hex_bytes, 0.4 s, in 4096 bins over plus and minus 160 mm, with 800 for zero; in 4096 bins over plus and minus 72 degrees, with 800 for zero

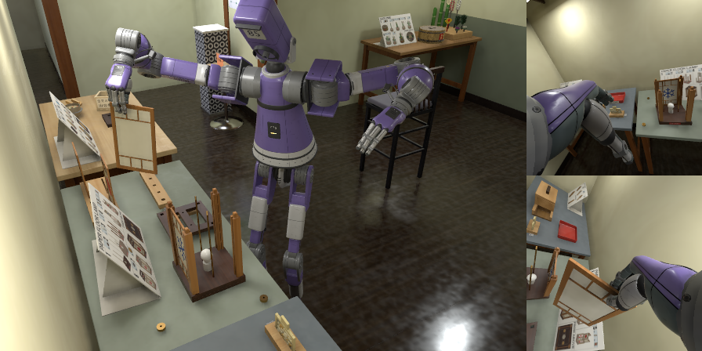R -462 518 1316, -11 99 -1, -14 -3 -99, 2, tips 16 38 125, 24 55 126, 7 54 126, -10 43 56. L 315 605 1207, -42 91 -2, 53 26 81, 96, tips 15 12 123, 21 -106 124, 4 -106 125, -13 -107 122. Base. Camera 1095, -1 51 86, 100 2 0

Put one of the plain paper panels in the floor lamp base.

C05A6D7A97E27DD6E8FFF800800800800800800800800800800800800800800800800800800000800800800800800800800800800800800800800800800
